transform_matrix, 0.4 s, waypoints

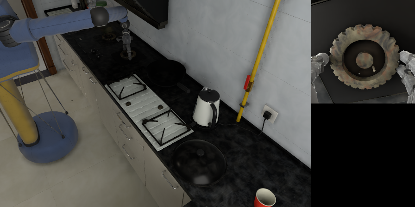R 865 -158 41, 0 0 -100, 22 98 0, 135, tips 0 -78 177, 15 79 178, -15 80 179. Base. Camera 208 -1867 1114, 35 65 -68, 88 -48 -1
matrix: -0.976 0.217 0.002 0.865 0.217 0.976 0.000 -0.158 -0.002 0.001 -1.000 0.041; gripper: 0.135; thumb: 0.000 -0.078 0.177; index: 0.015 0.079 0.178; middle: -0.015 0.080 0.179
base: 0.000 0.000 0.000

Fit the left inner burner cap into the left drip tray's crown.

matrix: -0.976 0.217 0.002 0.864 0.217 0.976 0.000 -0.158 -0.002 0.000 -1.000 0.041; gripper: 0.142; thumb: 0.000 -0.083 0.177; index: 0.015 0.082 0.178; middle: -0.015 0.081 0.178
